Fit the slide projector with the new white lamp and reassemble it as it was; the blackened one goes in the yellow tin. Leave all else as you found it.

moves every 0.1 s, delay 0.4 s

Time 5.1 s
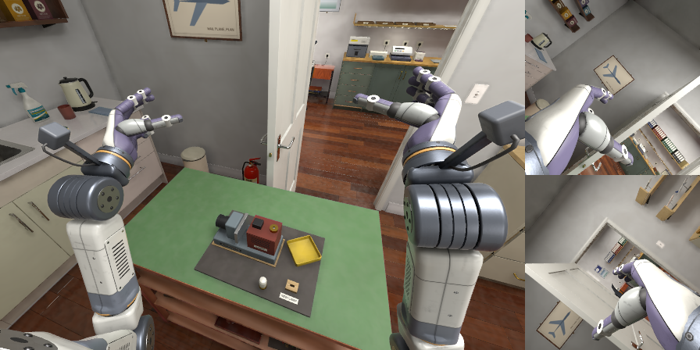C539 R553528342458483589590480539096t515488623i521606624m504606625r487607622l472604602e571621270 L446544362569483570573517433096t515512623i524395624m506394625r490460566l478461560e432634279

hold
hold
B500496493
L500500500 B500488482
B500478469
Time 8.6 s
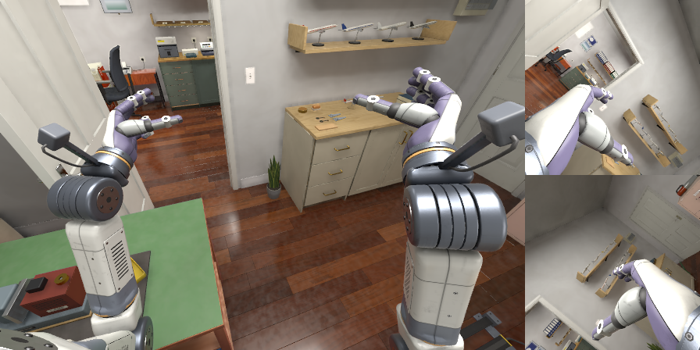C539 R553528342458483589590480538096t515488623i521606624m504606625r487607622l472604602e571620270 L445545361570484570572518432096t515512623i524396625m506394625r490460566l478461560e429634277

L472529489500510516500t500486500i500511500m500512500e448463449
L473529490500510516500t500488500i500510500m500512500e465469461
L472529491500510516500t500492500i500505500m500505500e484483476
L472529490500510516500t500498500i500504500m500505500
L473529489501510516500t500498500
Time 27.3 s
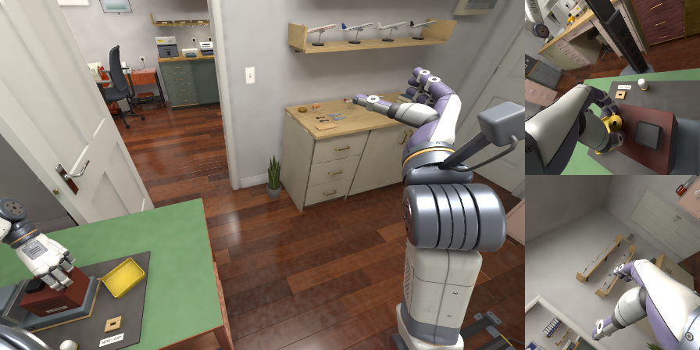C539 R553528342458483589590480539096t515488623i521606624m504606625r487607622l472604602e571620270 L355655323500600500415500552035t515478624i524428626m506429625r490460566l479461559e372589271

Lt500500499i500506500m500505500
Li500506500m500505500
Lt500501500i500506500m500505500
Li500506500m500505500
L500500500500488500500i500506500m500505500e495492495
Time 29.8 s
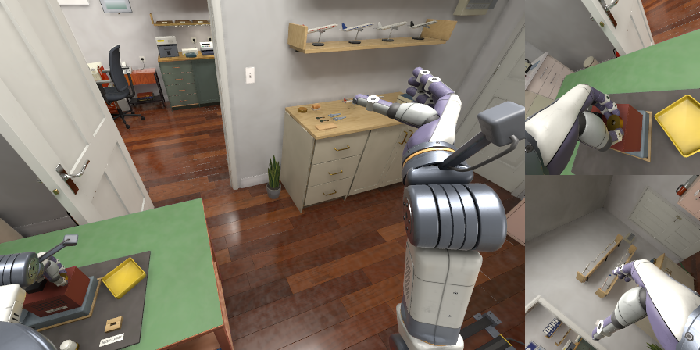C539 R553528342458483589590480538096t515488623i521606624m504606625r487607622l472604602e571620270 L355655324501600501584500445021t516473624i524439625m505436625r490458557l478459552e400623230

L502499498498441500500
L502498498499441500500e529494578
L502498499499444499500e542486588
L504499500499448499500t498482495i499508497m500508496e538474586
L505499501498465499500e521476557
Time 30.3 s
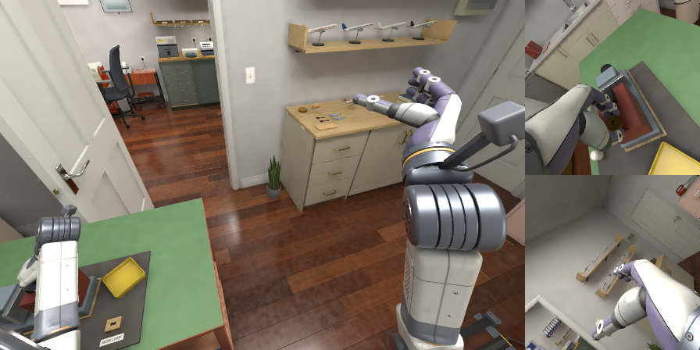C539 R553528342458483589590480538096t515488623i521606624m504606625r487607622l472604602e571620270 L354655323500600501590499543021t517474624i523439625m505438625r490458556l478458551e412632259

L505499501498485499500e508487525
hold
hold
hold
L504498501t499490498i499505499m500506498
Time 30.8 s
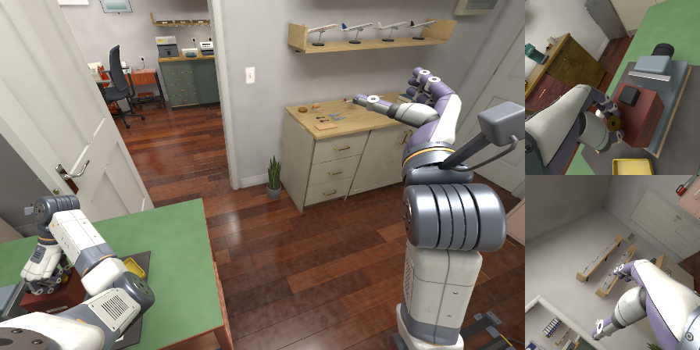C539 R553528342458483589590480539096t515488623i521606624m504606625r487607622l472604602e571620270 L354655323500600501531499595021t515475624i524440625m506438625r490458556l478458551e426624295

Lt500498500i500501500m500501500e505499504
L504497501t500502500i500499500m500498500
L503497501500504500500t500504500i500496500m500496500
L502497501500523500500t499505500i500491500m500493500r500501501l500501501
L501498502500544500500i499490499m500493500r500503503
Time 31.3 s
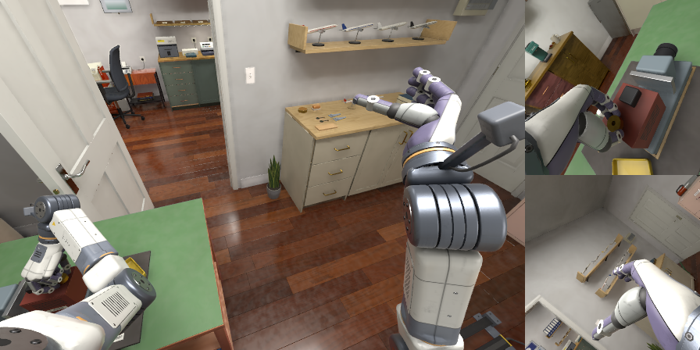C539 R553528342458483589590480539096t515488623i521606624m504606625r487607622l472604602e571620270 L354655323500600500530500596022t515475624i524440625m506437625r490458556l478458551e427623297

L501498501500556500500t500499500r500502506l500501504
L501499500500559500500i499497500l501502506
L501499500500558500500e499520442
L500500501500558500500r500500502l500500503
L500500501500558500500r500500502l500500502
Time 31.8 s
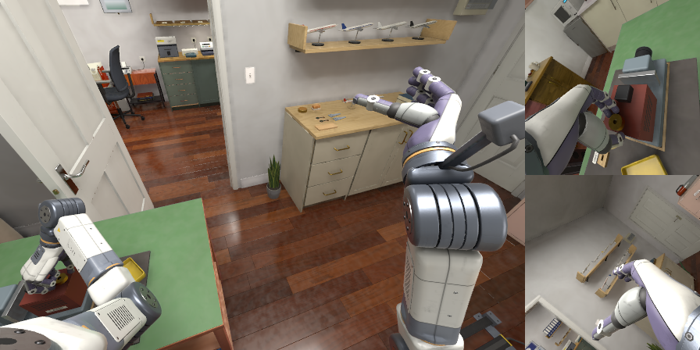C539 R553528342458483589590480539096t515488623i521606624m504606625r487607622l472604602e571620270 L354654323500600500565500576036t515481624i524430625m506430625r490460558l478459552e430628291

L500500501501559500500r500500502e478503441
L501500500501559500500m501500500r500500502
L500499500501559500500r500500502l501500501
L500499500501558499500
L499499500501558499500l500501501
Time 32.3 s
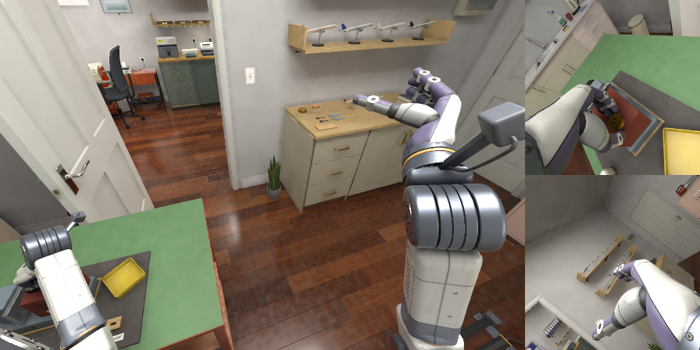C539 R553528342458483589590480539096t515488623i521606624m504606625r487607622l472604602e571621270 L355654323500600499599500483035t515478624i523428625m506429625r490460564l478460558e429637264

L499500500501558499500e454472477
L499500500501557499500
L500500500501558499500
L499500500500559499500e457470516
L499499500500558499500
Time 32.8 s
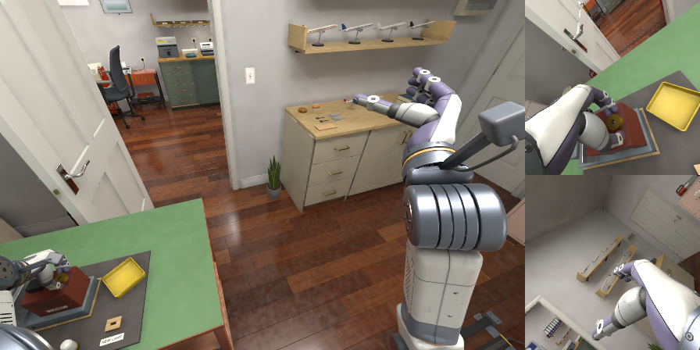C539 R553528342458483589590480539096t515488623i521606624m504606625r487607622l472604602e571621271 L355654323499600499535499406035t515478624i523428625m507429625r490460566l479461560e410631238

L499499500500559499500
L499499500500559499500
L499499500500559499500
L499499500500559500500e473458543
L499500500500558500500e475451540
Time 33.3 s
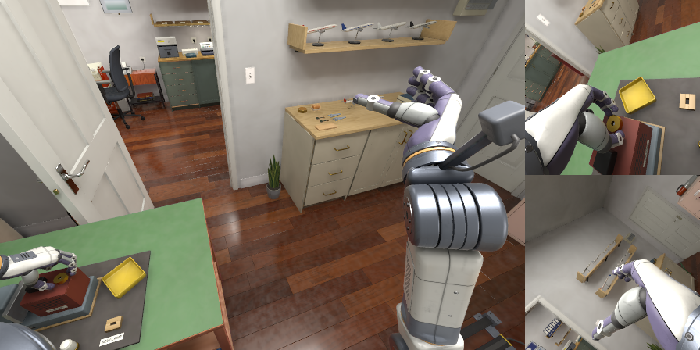C539 R553528342458483589590480539096t515488623i521606624m504606625r487607622l472604602e571620271 L356654323499600500439500421035t515478624i523428625m507429625r490460566l478461560e388615241

L499501500500558500500
L498501499500554500500
L499501499500535499500
hold
L500500500500503500500
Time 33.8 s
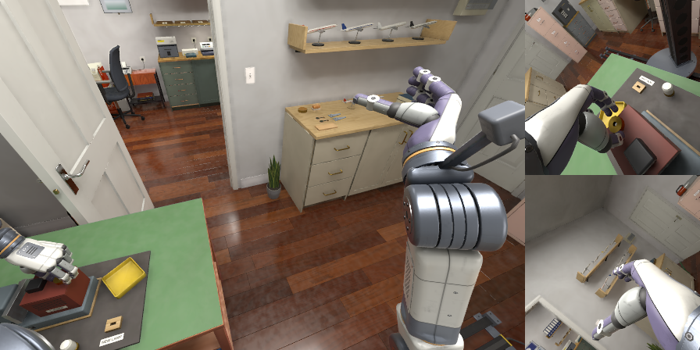C539 R553528342458483589590480538096t515488623i521606624m504606625r487607622l472604602e571620271 L355654323500600500401500513035t515478624i523428625m507429625r490460566l478461560e373595261

hold
hold
L501501500t500496500i500505500m500504500e498495499
Le497493500
L500501500t500501500i500505500m500504500
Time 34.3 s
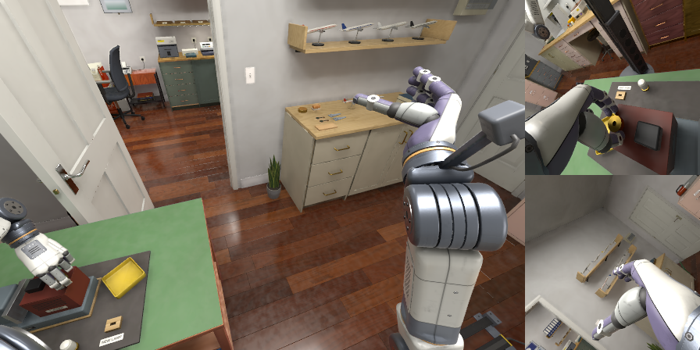C539 R553528342458483589590480538096t515488623i521606624m504606625r487607622l472604602e571620271 L355654323500600500415500553035t515478624i523428625m507429625r490460566l478461560e372589271

Li500505500m500505500
Li500505500
L500500500500496500500i500505500m500505500
L501500500500477500500i500505500m500505500e494493487
L501501500500456500500i500505500m500502500
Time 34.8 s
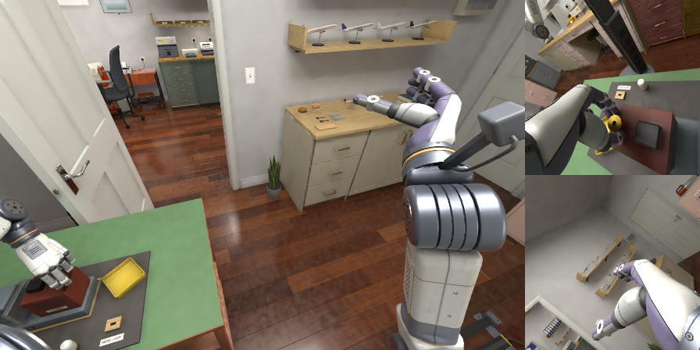C539 R553528342458483589590480539096t515488623i521606624m504606625r487607622l472604602e571620270 L355655323500600500415500553030t515478624i523433625m507433625r490460566l478461560e372587271

L501500500500444500500t500493499i500503499m499502499l501500499e495507457
L500500500501442500500t501485497i499505497m499505497r500500497l501499497
L499499500500441500500t502479495i499507496m499508496
L499499500500441500500r500500497l501500497
L500499500500442500500i498509498m500511496r500500497l501500498
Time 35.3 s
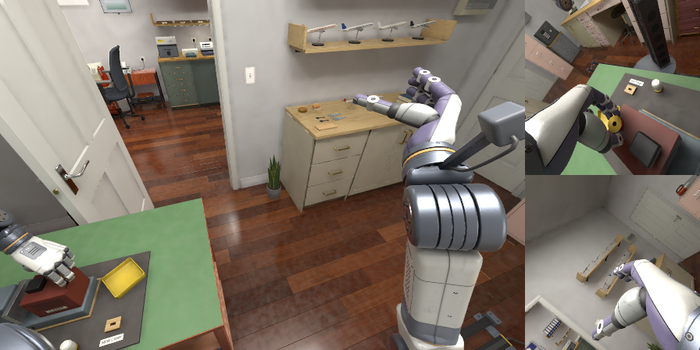C539 R553528342458483589590480539096t515488623i521606624m504606625r487607622l472604602e571620270 L355655323500600500401500515025t515479624i524440626m507438626r490460566l478461560e370586266

L500499500501442500500i498510497l500500498
L500499499501443500500i498510497m500512495r500500497l500500498e523518454
L501500499500444501500r500500497l500500498e532530466
L501500499500445501500e535535478
L501500499500446500500t502485496r500499498l500499498
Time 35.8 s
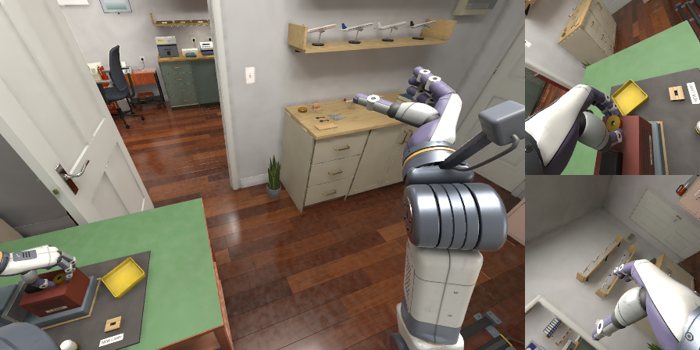C539 R553528342458483589590480539096t515488623i521606624m504606625r487607622l472604602e571620270 L355655323500600499437500422021t515474624i524440625m506437625r490460562l479461556e374596239

L501500498500446500500e532535500
L501500498499444501500
L501500498499442501500m499514494r499499499l500499499
L501500498499441500500
L501500498499441500500
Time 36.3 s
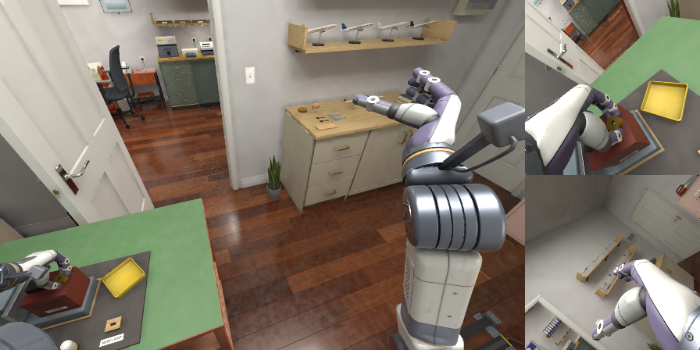C539 R553529342458483589590480539096t515488623i521606624m504606625r487607622l472604602e571621270 L355655323501600500529500404021t515473623i524440625m507436626r490460558l479460553e388610223

L502500498498441500500t500485496r500499499l500499499
L502499498498441500500
L503499499498441500500e517507564
L503498499498441500500t498484496m499512495r500499499
L502497499499441500500e527496577
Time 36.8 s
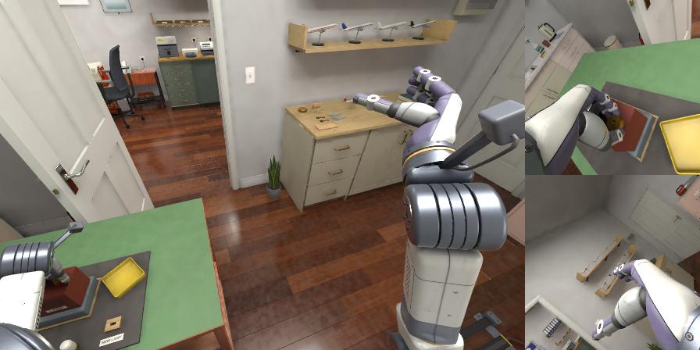C539 R553528342458483589590480538096t515488623i521606624m504606625r487607622l472604602e571620270 L354655323500600502597500475021t517474624i524439625m506437625r490459557l478459552e405628238

L502496499499441499500e540488589
L503496500499443499500e540474592
L504497501498458499500t498482495i499508498m500509496e525472568
L504497501498481500500e510483533
L503497501499495500500e503494510
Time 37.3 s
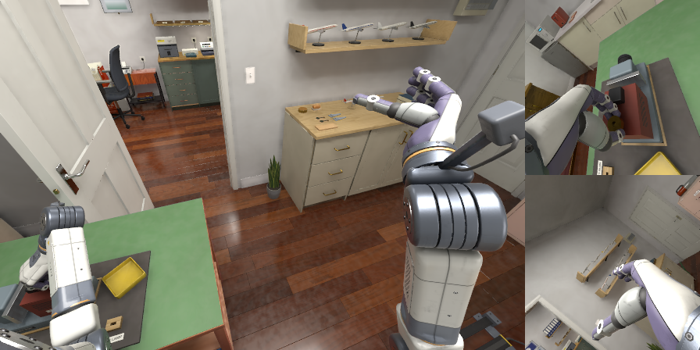C539 R553528342458483589590480538096t515488623i521606624m504606625r487607622l472604602e571620271 L354655323500600502571499571021t517475624i524441625m506439625r490457556l478458551e417632271

L503497501
hold
Lt498488497i498506498m500508497
Lt499497499i499502499m500502499
L503498501t500501500i500499500m500499500e504498505
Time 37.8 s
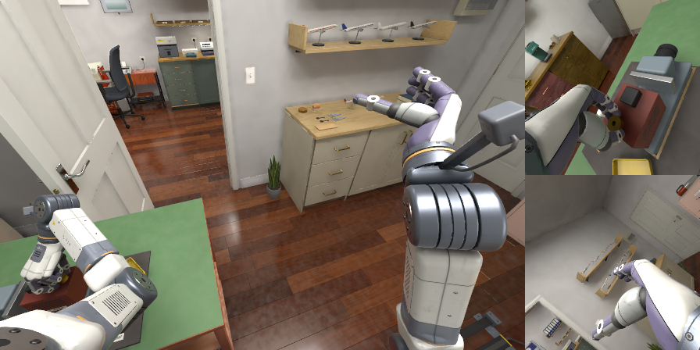C539 R553528342458483589590480538096t515488623i521606624m504606625r487607622l472604602e571620271 L354655323500600500530500596021t516475624i524441625m506438625r490457556l478458551e427623298

Lt500503500i500497500m500497500e507497507
L503498502500505499500t500505500i500494500m500493500r500500501e510498506
L502498502500523500500t499506500i500488499m500491499r500503503l500501501
L501498502500542500500t499502500i499488499m500494500r500502506l501502505
L501498501500552500500t499498500i499493500r500501504l500502504
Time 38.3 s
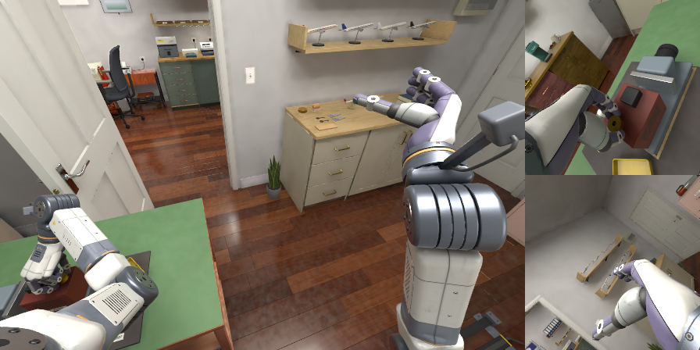C539 R553528342458483589590480538096t515488623i521606624m504606625r487607622l472604602e571620271 L354655323500600500529500596024t516477624i524439626m507436626r490457556l478458551e428623298

L500498500500553500500i499500500r500500503l501502506
L500499500500552500500i500503500r500500502
L500500501500553500500l501501504
L501500501500553501500t500499500r500500502
L501500500501553500500r500500502
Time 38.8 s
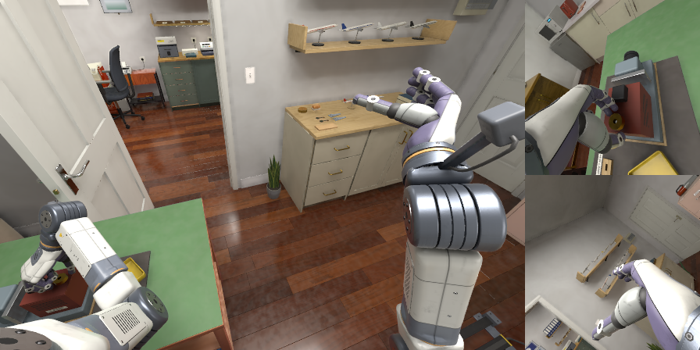C539 R553528342458483589590480539096t515488623i521606624m504606625r487607622l472604602e571620270 L355654323501600500577499564038t515480624i524426625m507428626r490459561l478460555e434630290

L500500499501552500500r500500502e477504449
L500500500501553500500r500500502
L500500500501553500500
L500500500501553499500
L499500499500553499500
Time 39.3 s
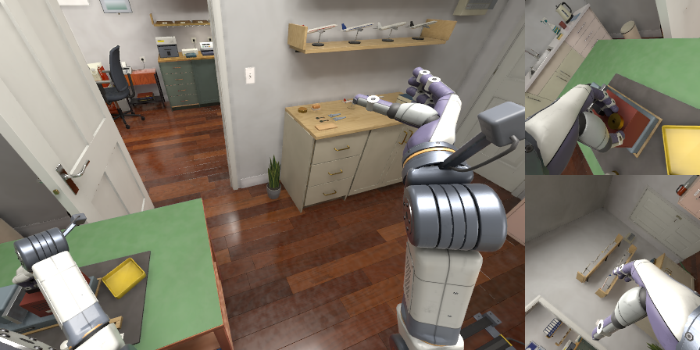C539 R553528342458483589590480539096t515488623i521606624m504606625r487607622l472604602e571620270 L355654323500600500597500476035t515478624i524428625m507428626r490460564l479461559e433638266

L499500500500552499500
L500500500501552499500e457476488
L500501500501552499500
L499502499500553499500
L499501499500548499500
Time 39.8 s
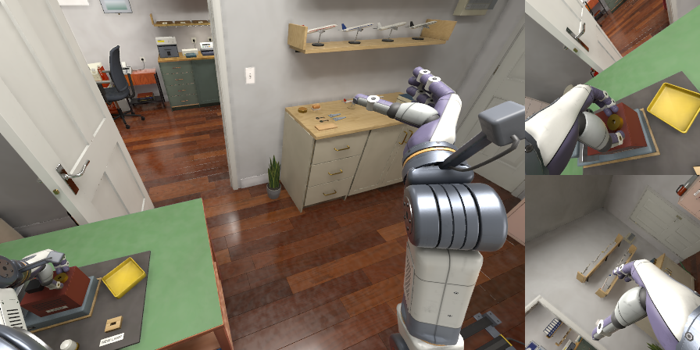C539 R553528342458483589590480539096t515488623i521606624m504606625r487607622l472604602e571620271 L355654323499600499538499408035t515478624i524429625m507428626r490460566l479461560e414633243

L499500500501530499500
hold
L500500499500502500500
hold
Lm500502499
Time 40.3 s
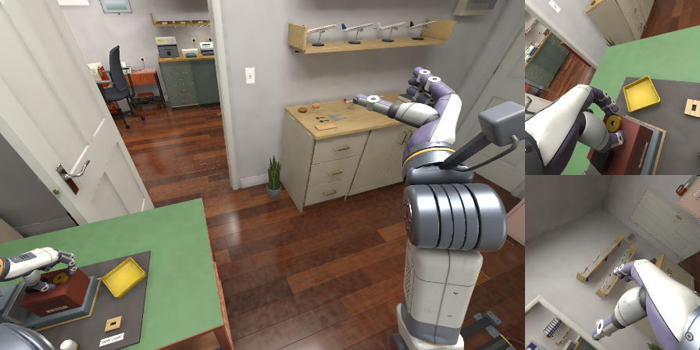C539 R553528342458483589590480539096t515488623i521606624m504606625r487607622l472604602e571620271 L356654323500600500454500411035t515478624i524429625m507428626r490460566l479461560e394620242

Lt500496500i500504500m500506499
L499502501m500505500
Lt500496500i500504500m500504500
Lt500496500i500504500m500504500
Lt500501500i500504500m500505500
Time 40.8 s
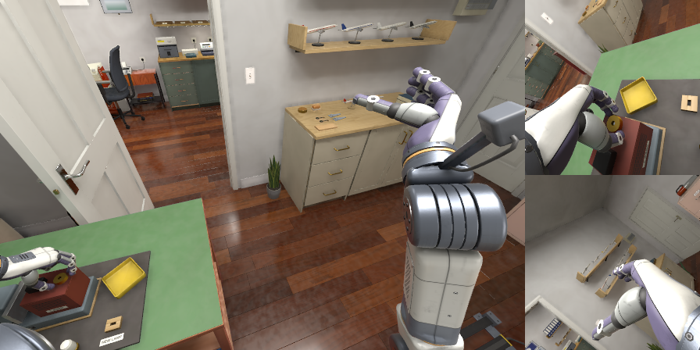C539 R553528342458483589590480539096t515488623i521606624m504606625r487607622l472604602e571620271 L355654323500600501449500414034t515478624i524429625m507429625r490460566l479461560e391618243

Li500504500m499500500
L501500500499487500500i500504500m500499500e511509497
L501501500499467500500i500504501
L500500500500452500500i500504500
L500499500501448500500t500495499i500501499m500503499e540526492
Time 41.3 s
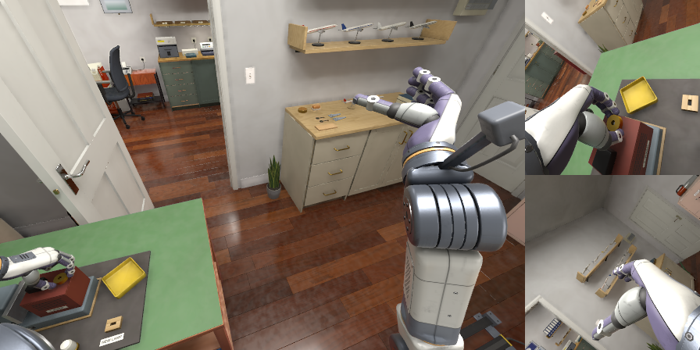C539 R553528342458483589590480538096t515488623i521606624m504606625r487607622l472604602e571620271 L355655323500600501450500414025t515475625i524435625m507435626r490460566l479461560e391619243

L500499500500447500500t501487498i499504498m499507498r500500498l500499498
L499500501500447500500t501481495i498508497m499511496r500500497l501500497e543524513
L499500501500448501500t501482495i498509497m499512496l501500497
L499500500500448501500t500482495i498511497m500513496r500500497l501500497
L499500499499447500500r500500497
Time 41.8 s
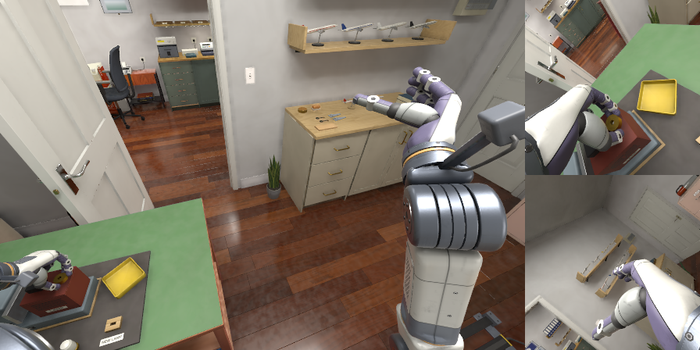C539 R553528342458483589590480538096t515488623i521606624m504606625r487607622l472604602e571620271 L355655323501600500514500401024t515474624i524438625m507432626r490460566l479461560e404627239

L498500499499447500500m500513495l500500498
L499500499499446500500r500500497l500500498
L499500498499447500500
L500500497498447499500r500499497l500499498
L500499497498447499500
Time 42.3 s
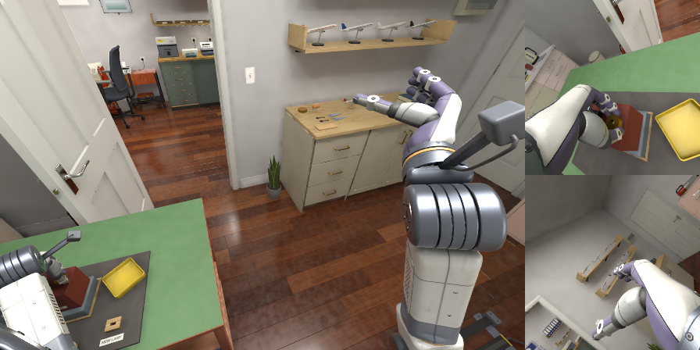C539 R553528342458483589590480538096t515488623i521606624m504606625r487607622l472604602e571620270 L355655324501600501588500452020t516471624i524438626m507433626r490460561l479461555e425637252

L500499497498447500500e500481550
L501498497499446500500t498483494r499499499l500499499e498475553
L501497496499447500500e504464564
L501497497499447499500e505451573
L503499499499460499500t498481494i498509497m499511496r500499499l500499499e500457555
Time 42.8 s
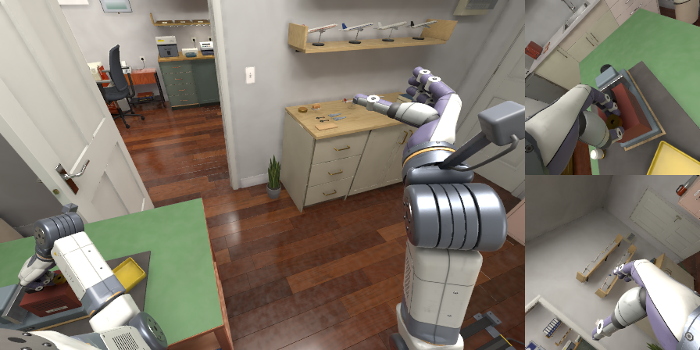C539 R553528342458483589590480538096t515488623i521606624m504606625r487607622l472604602e571620270 L355654324500600501591499542020t517471624i524438626m507434626r490459557l479460552e437635279

L503500500499481499500
hold
hold
hold
L502494500t497482495r500499500e502494507
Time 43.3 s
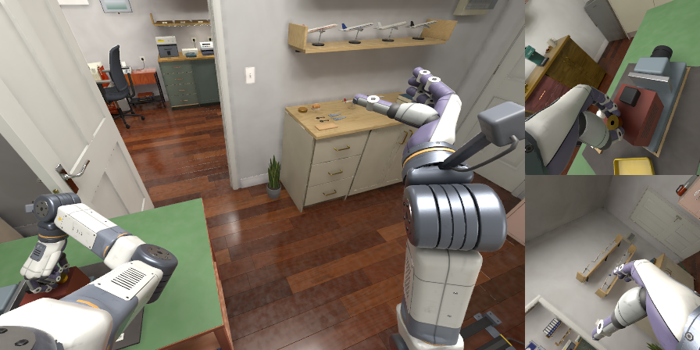C540 R553528342458483589590480539096t515488623i521606624m504606625r487607622l472604602e571620270 L354653323499600501531500595020t517472624i524439625m506435626r490458556l478459551e437617308

L502487500e503491509
L502480499t497483495i499508497m500510496
L500477496500501499500
L497483493499506499500t500483495i500505498
L496494490499512499500
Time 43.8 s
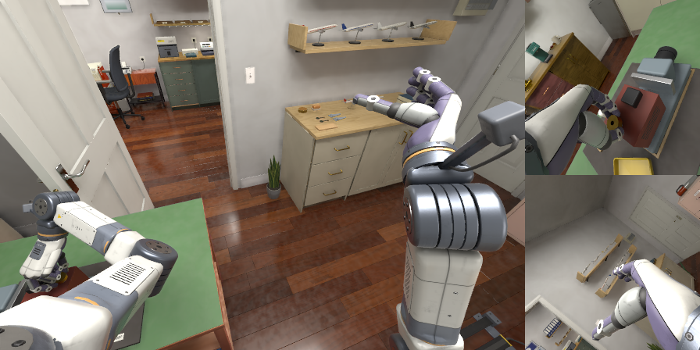C539 R553528342458483589590480538096t515488623i521606624m504606625r487607622l472604602e571620270 L355652323499600500530500595020t515472624i523440625m506435626r490457556l478458551e437615311

L497503487498517499500
L497507485498518499500t501484495
L497509483498519499500
L496509483498519499500
L496510483498519499500
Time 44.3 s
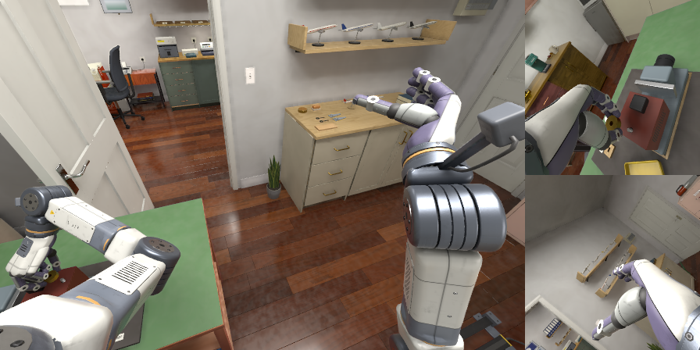C539 R553528342458483589590480539096t515488623i521606624m504606625r487607622l472604602e571621270 L354645320501600499541500591019t513472624i524441625m506434626r490457556l478458551e439614312

L496510483499519499500
L497510483499519499500
L497509484498518500500t502484496i499504499
L497509483498519500500
L497509484498519499500
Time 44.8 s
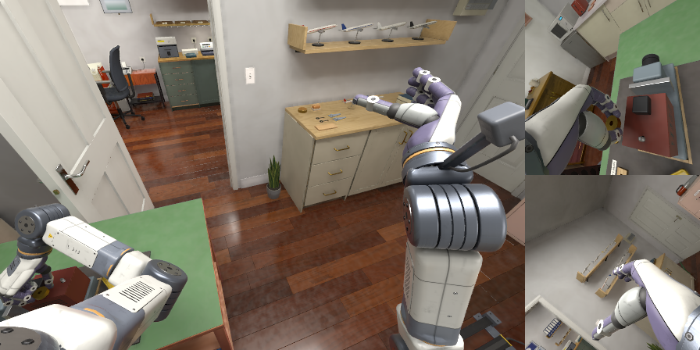C539 R553528342458483589590480539096t515488623i521606624m504606625r487607622l472604602e571621270 L352650312502600495569502573019t513472624i524441625m506434626r490457556l478458551e443623303

L497510484498519499500
L497511484499519499500
L497510484499518499500
L497509485498518499500
L498512486498519499500
